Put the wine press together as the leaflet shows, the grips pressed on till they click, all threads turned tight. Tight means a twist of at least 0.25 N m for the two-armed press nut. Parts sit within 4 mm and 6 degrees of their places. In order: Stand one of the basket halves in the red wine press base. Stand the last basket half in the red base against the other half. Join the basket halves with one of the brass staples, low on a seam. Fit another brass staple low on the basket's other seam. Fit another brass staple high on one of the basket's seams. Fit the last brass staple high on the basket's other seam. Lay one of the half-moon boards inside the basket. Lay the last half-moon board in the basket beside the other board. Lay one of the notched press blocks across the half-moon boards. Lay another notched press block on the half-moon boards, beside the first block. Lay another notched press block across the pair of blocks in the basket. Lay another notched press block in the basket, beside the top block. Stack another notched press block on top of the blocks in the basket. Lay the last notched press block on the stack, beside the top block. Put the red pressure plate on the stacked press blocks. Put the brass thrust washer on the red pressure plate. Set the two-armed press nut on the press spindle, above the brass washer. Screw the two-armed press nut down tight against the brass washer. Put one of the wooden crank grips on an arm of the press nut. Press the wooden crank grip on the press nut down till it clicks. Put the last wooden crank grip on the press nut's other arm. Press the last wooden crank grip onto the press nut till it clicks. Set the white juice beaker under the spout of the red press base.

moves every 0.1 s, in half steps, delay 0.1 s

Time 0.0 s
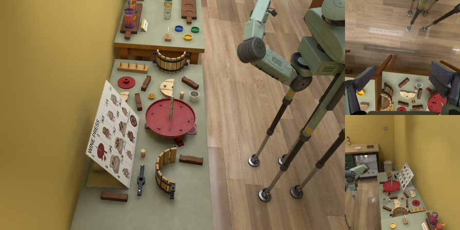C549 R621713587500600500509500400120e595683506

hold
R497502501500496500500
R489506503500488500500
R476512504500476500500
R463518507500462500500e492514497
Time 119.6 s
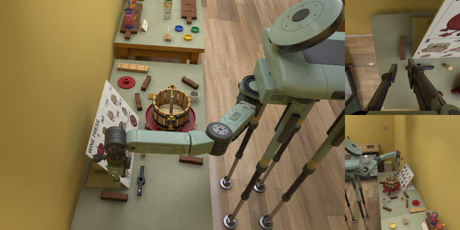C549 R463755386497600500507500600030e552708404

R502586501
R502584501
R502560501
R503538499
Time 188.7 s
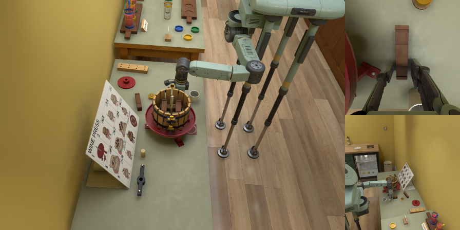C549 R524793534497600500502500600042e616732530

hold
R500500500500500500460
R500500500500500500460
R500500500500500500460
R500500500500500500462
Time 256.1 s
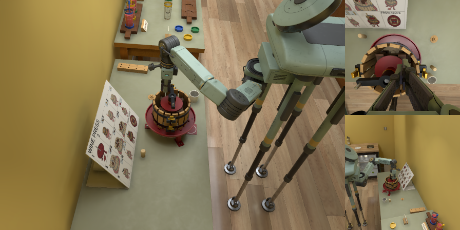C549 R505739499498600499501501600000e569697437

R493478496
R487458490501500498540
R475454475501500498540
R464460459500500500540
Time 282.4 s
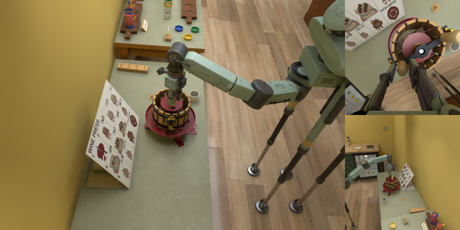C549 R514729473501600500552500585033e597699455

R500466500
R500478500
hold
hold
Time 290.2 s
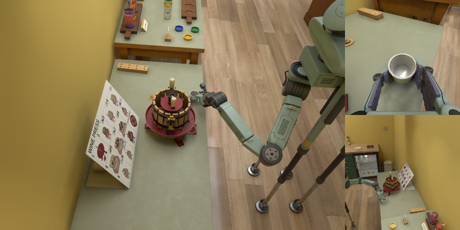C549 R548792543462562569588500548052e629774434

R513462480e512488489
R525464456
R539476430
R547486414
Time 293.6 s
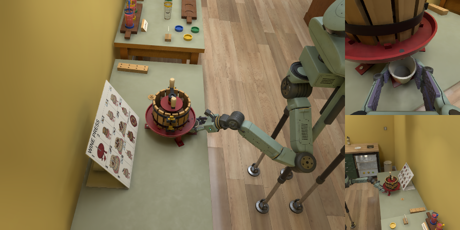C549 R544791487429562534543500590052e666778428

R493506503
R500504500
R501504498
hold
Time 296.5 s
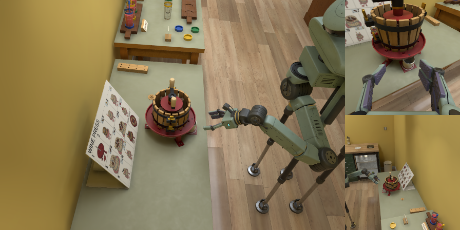C549 R560761470429561534543499590080e682761422

R506478483
R503492492
R501498498
R500500500
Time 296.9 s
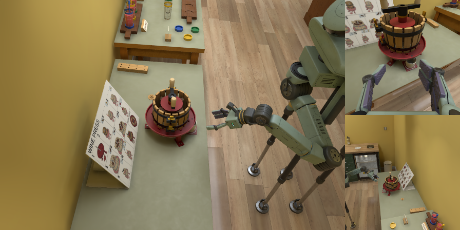C549 R562756466429561534543499590080e683758421

hold
hold
hold
hold
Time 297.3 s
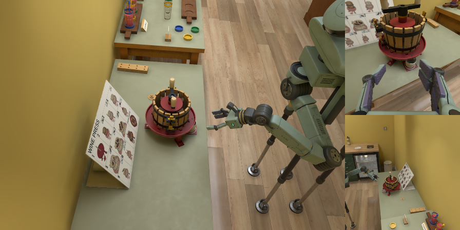C549 R562755466429561534543499590080e683758421

hold
hold
hold
hold
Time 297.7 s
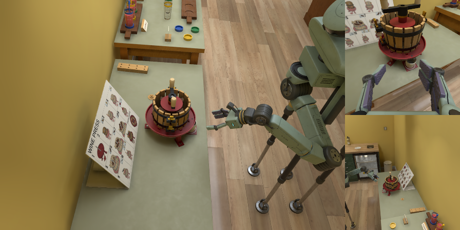C549 R562755466429561534543499590080e683758421

done
